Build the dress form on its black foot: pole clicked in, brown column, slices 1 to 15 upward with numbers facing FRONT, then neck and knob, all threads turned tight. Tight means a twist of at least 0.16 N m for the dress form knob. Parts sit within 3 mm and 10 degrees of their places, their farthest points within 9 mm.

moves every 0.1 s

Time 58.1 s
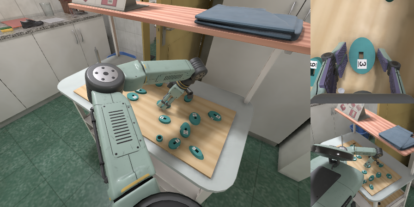C543 R513624389452586516531500595061e468556329 E513544

R500500500500500499489
hold
hold
hold
R500500500500500500493
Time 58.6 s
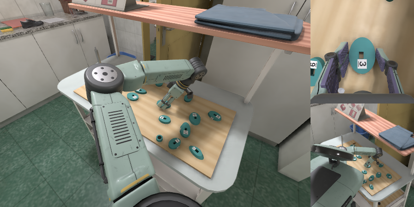C543 R513624389453587516531500595054e468556329 E513544

hold
hold
hold
R500493500
R499484500
R490473501501503501500
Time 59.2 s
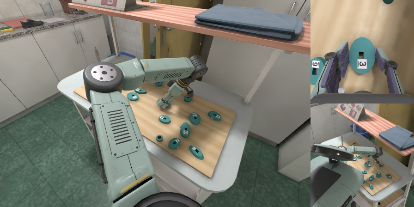C543 R513621389453587516532500595054e468554329 E513544

R480465502502505502500
R471463505502504501500
R465464507502503501500
R462467509501502501500
R461467511501502500500
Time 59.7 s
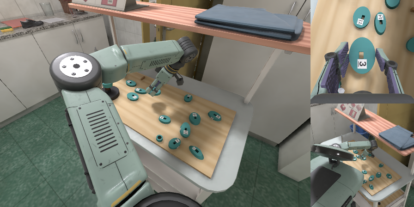C543 R497602392453585522538497592054e458544319 E513544

R462468513501502499500
R463468515501503499500
R464467516500503499500
R465467516500503499500
R464465518500504499500
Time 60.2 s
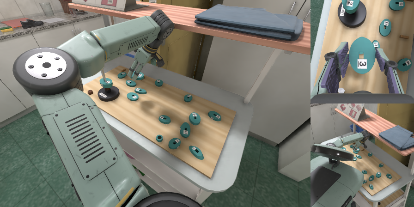C543 R477584399456587525543496590054e452538310 E513544

R465465518499504499500e498498497
R467465518499504500500e499506503
R466465518499505500500e503504506
R466467518499505500500
R467466518499504501500
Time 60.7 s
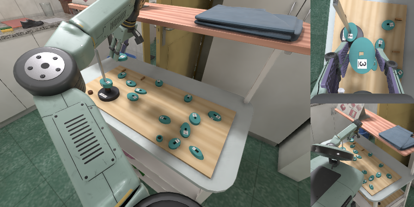C543 R458565409461588526550497586054e453539312 E513544

R466467518499504502500
R465471517500505502500
R469479514501504502500
R474486512501503503500
R484493508
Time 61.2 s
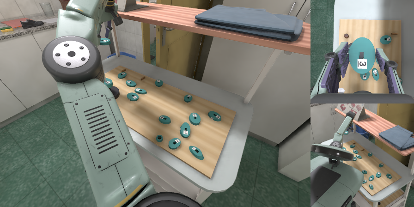C543 R442552416461588527556499583054e464536318 E513544

R493498504
R498499502501500501500
R499500500
hold
hold
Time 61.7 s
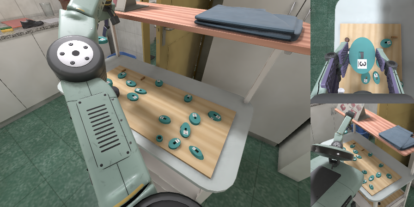C543 R439551418459587529557500582054e464536318 E513544

R497500494
R493501487
R490502482
R490505482499500499500
R494508488
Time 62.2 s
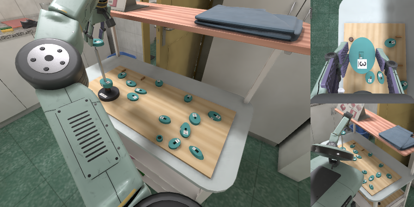C543 R435552411459587529557500582054e455535311 E513544

R497510495
R500510500
R500510500
R500510500
R500511500
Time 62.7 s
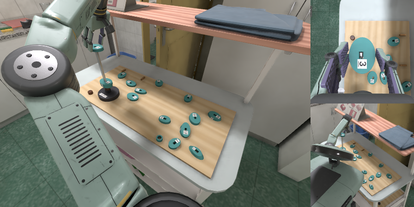C543 R434558410460587528557500582054e451537309 E513544

R500515501
R500520500
R500530500
R500539500
R500544500
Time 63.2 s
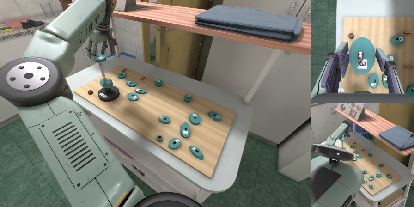C543 R434572410459587528557500582054e445543307 E513544

R500545500500500500500
R500545500e487523498
R500543500
R500538500
R500532500
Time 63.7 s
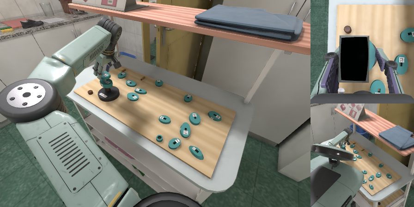C543 R434595410459587528557500582054e439553305 E513544

R500521500
R500511500
R500505500
hold
hold
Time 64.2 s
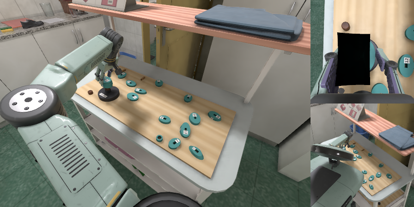C543 R434601410459587528557500582054e438556305 E513544

R500501500500500500515
hold
hold
hold
hold
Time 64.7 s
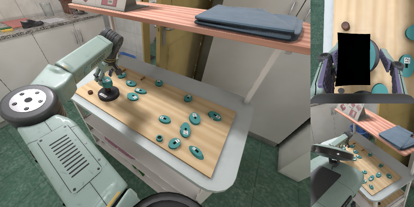C543 R434601410459587528557500582069e438556305 E513544

hold
R503497498
R507491495
R510487493500498500500
R513487491500494500500
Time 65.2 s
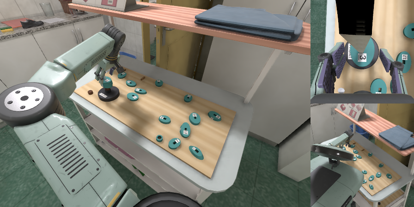C543 R438597408459587527555500584069e438554304 E513544

R519492489500489501500
R525498485500484501500
R530503481500482501497
R534507479500481500500
R535510480500480500500
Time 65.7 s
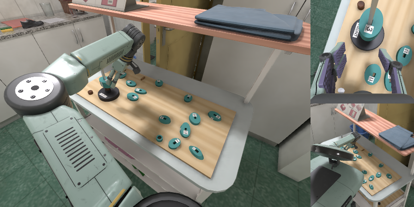C543 R453598398451586514527499596066e443550308 E513544

R535511480499481500500
R536511481499481500500
R537510481499480499500e517499515
R538510481500480499500e519495514
R537509481500481499500e519495514
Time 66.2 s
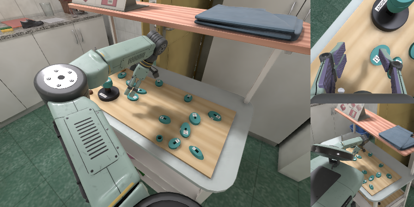C543 R473603388450586496491500600066e451549316 E513544

R538509482500481499500e520493513
R538509483500480499500e521495513
R538508483500480499500e519501513
R538507484500481499500e520497511
R538506485500481499500e520494510
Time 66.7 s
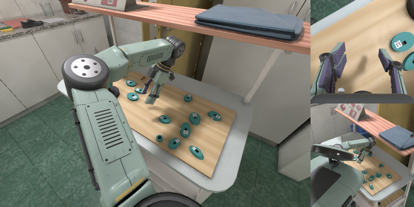C543 R494608379456587479456499590066e462547322 E513544

R540505484500480498500e519498510
R538506485500481498500
R539505486500481499500
R541504487501480499500
R541504487501481499500
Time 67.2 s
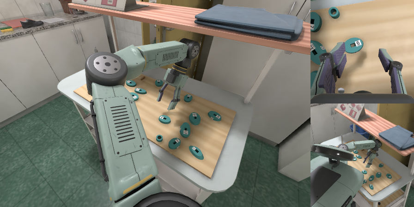C543 R516610371468588465426500568066e471548328 E513544

R541504487501481499500
R541503488501481499500
R541503490500480499500
R541504491500480499500
R539505492500481500500
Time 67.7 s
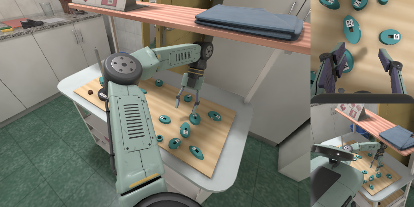C543 R536612366481589458408500540066e480551332 E513544

R537505493499481500500
R529506496498483500500
R519508498496486500500
R510507499496491500500
R504505500498495500500
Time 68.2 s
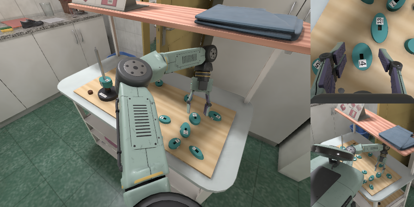C543 R550616364494586449401500513066e486555335 E513544

R501502500499498500500
hold
hold
R499506500
R499512500
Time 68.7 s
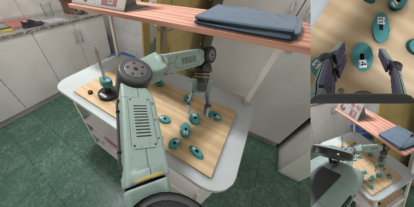C543 R550618364494586449401500512066e486556336 E513544

R499516500500499500500
R500516501501499500493
R500512501
R500507500
hold
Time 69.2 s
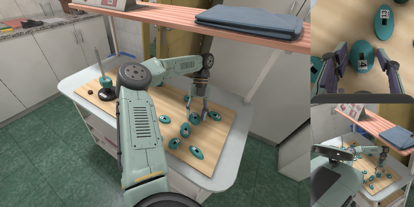C543 R550624364494586449401500511059e486559336 E513544

R500501500
R500500500500500500488
hold
hold
hold
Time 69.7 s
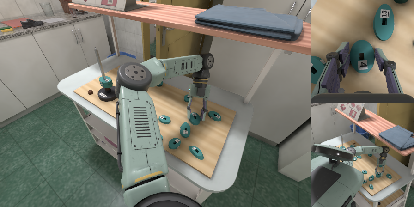C543 R550624364494586449401500511050e486559336 E513544

hold
R500500500500500500495
hold
hold
R500493500
R499486500500501500500
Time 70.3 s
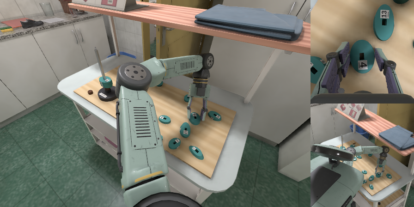C543 R550623364494586449401500511050e486558336 E513544

R497481499500506500500
R493480497500511500500
R485483493502515499500
R476489491503518498500
R468494491504518497500
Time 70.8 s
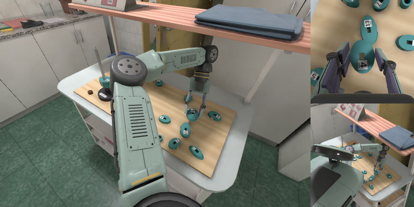C543 R543614362485588454405501532050e482552333 E513544

R464497492504518497500
R462497494504518497500
R462496497504518497500
R461493501503518497500
R461490505502518497500
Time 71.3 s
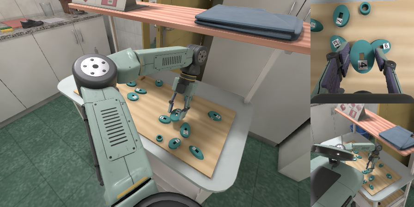C543 R523612359478592468422503562050e465548324 E513544

R461486508502519497500
R462483511502519498500
R463480515501518499500
R464478518501518499500
R464476520501519499500
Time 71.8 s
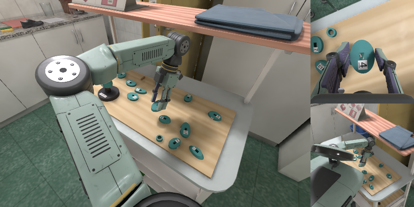C543 R502602366473594479448504585050e454545316 E513544

R464472522501519500500
R466471524500518500500
R466470527500519501500
R467470528501519502500
R466467530501519502500
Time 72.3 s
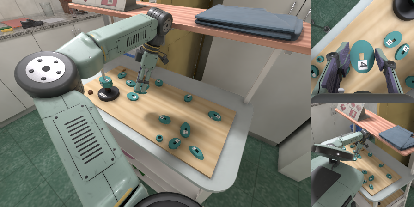C543 R483586379467594491481503598050e452540311 E513544

R467468529501518502500
R468469530501518503500
R468468532501519504500
R468468533502519504500
R468470532502518504500
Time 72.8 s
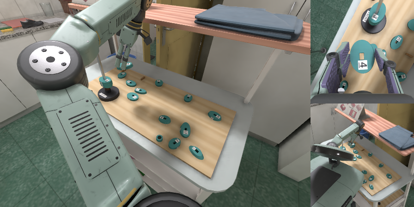C543 R465569395462593504515502599050e456536312 E513544

R468471532503518505500
R468472531503519505500
R470475530503519505500
R470478528504518505500
R473483524504517505500
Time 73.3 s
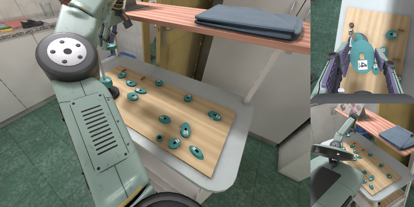C543 R447554411459589521546501589050e462534315 E513544

R477488518504515504500
R484494513503513503500
R490498508502508502500e492505498
R495499504501504501500e494507500
hold
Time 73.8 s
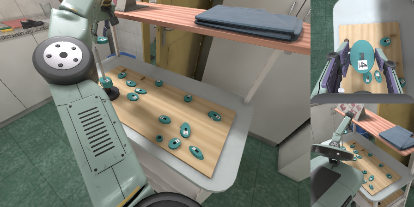C543 R439551417460586532563500578050e460536315 E513544

hold
R501500500
hold
R500500499
R496501495
R492501489
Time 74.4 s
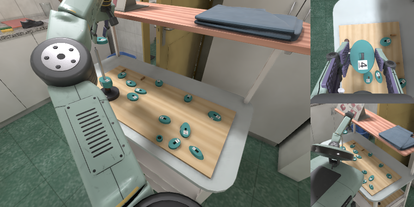C543 R439551416460586532563500578050e459536314 E513544

R487502484
R487504483500499500500
R491508489
R497510496
R500510500
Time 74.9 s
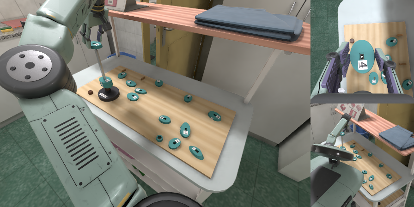C543 R434554410460586532562500578050e450537307 E513544

R500510500
R500510500
R500511500
R500513500
R500518500
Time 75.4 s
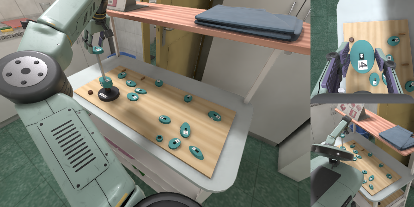C543 R434560410460586532562500578050e447539306 E513544

R500528500
R500537500
R499542500
R500543500
R500543500
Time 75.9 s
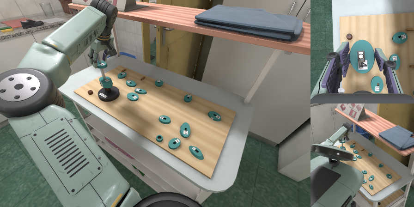C543 R434580410460586532562500578050e441547304 E513544

R500542500
R500536500
R500528500
R500518500
R500510500
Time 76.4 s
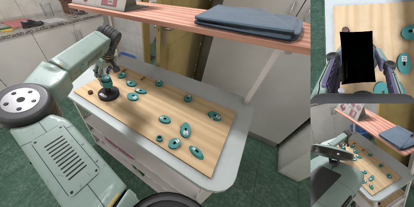C543 R434597410460586532562500578050e437554303 E513544

R500504500
hold
hold
R500501500500500500515
hold
hold
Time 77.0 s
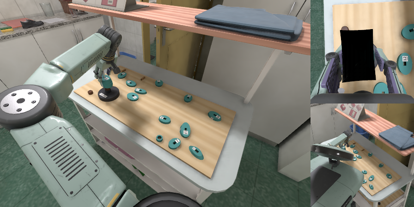C543 R434598410460586532562500578052e437555303 E513544

hold
hold
hold
R502497498
R506492495
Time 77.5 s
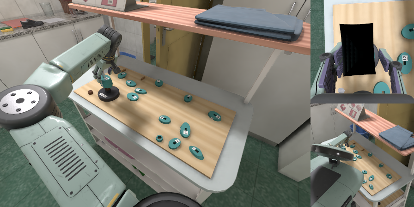C543 R434597409460586532562500578065e437554303 E513544

R515488491500501500500
R528488486500502500500
R540492484500503501495e500494497
R547499485500503501500
R551506486500503501500
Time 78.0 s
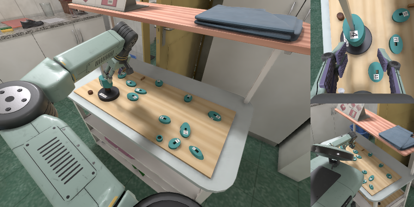C543 R450593403460585534565500576061e437551301 E513544

R553509486501503501500
R553510487501502501500
R552510487500502501500
R552510487500502501500
R551510486500502501500
